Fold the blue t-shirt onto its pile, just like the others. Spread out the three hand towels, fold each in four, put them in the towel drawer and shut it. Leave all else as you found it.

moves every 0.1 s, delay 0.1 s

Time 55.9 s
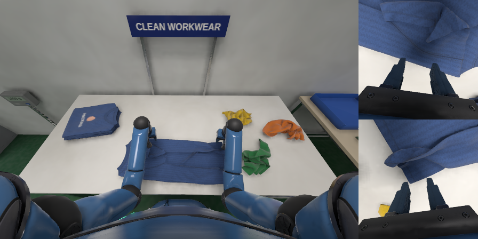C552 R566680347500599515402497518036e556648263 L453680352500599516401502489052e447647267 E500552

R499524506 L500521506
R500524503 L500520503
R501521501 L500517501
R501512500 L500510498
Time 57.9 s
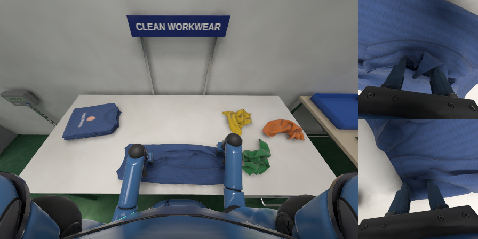C552 R567693331500599514401498514036e553651246 L451692316500599514400502491050e444650230 E500552

R500500487 L498500475
R501500489 L499500478
R501500490 L499500482
R500500492 L499500486
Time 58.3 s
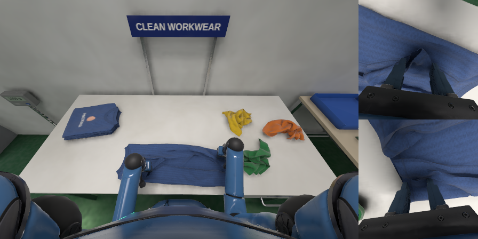C552 R567693326500599514401498514036e553651240 L450692306500599513400502491050e443648218 E500552

R500499494 L500499490
R500491496501498499500 L500492494501502501500
R500482497503495499500 L500482498503504501500
R500472498503494499500 L500472498503504501500
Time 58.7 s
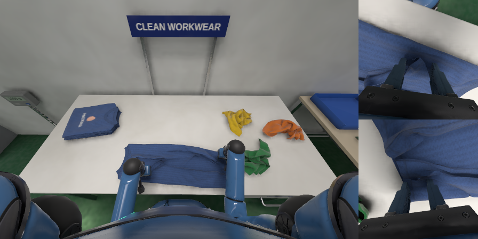C552 R567692322500599514401498514036e552651237 L450691300500599514400501491050e442646213 E500552

R500467498503494499500 L500467498503504501500
R500470500503494499500 L500470500503504501500
R500478500502494499500 L500478501503504500500
R500488500 L500488500501503500500
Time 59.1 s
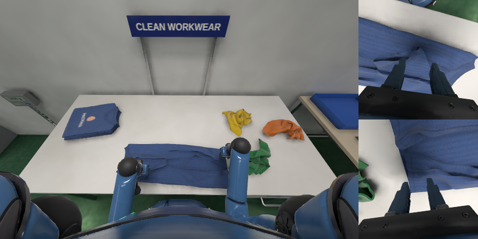C552 R567679322500598520400500504036e552651237 L450677299500598519400500498050e442646213 E500552

hold
hold
hold
R500502499498494500503 L500502501498502500500
